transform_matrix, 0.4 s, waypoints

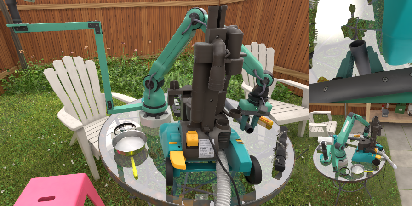R 292 337 69, -6 -7 -100, -26 -96 9, 30. Camera 826 -182 502, -88 19 -43, 23 97 -4
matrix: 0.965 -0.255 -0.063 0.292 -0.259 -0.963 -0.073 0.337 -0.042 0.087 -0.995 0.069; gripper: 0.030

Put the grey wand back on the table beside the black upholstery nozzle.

matrix: 0.965 -0.254 -0.068 0.295 -0.259 -0.963 -0.069 0.334 -0.048 0.084 -0.995 0.031; gripper: 0.000
